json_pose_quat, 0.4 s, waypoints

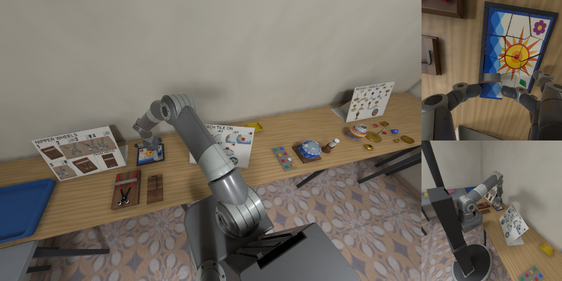R 661 244 63, 0 0 -100, 99 -12 0, 37, tips 0 -32 159, 30 95 176, 0 28 160, -30 95 176. Base. Head -25 53. Camera 8 126 922, 55 -26 -79, -42 -91 0
{"arm": {"position": [0.661, 0.244, 0.063], "rotation": [0.002, -0.748, -0.664, 0.001], "gripper": 0.037, "thumb": [0.000, -0.032, 0.159], "index": [0.030, 0.095, 0.176], "middle": [0.000, 0.028, 0.160], "ring": [-0.030, 0.095, 0.176]}, "base": [0.000, 0.000, 0.000], "head": [-0.436, 0.917]}

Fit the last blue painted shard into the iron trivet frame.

{"arm": {"position": [0.660, 0.244, 0.042], "rotation": [0.001, -0.747, -0.665, -0.004], "gripper": 0.023, "thumb": [0.000, -0.022, 0.154], "middle": [0.000, 0.011, 0.153], "ring": [-0.030, 0.096, 0.176]}, "head": [-0.434, 0.917]}
